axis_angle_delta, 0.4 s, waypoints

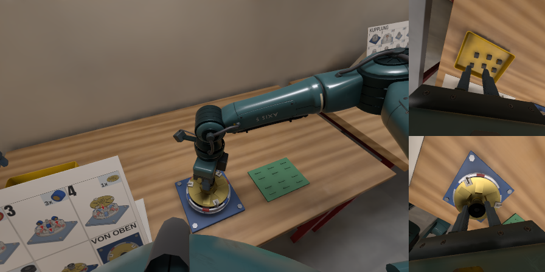R 397 -62 103, -1 0 -100, 91 -41 -1, 35. L 478 492 167, 2 0 -100, 44 -90 0, 26. Base. Head -8 45. Camera 110 -11 572, 70 -10 -71, -14 -99 0

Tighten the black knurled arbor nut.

right position: 0.1 0.0 0.0; rotation: 0.00 -0.03 -1.00 18.3; gripper: 0.0
left position: 0.0 0.0 0.0
base: 0.0 0.0 0.0
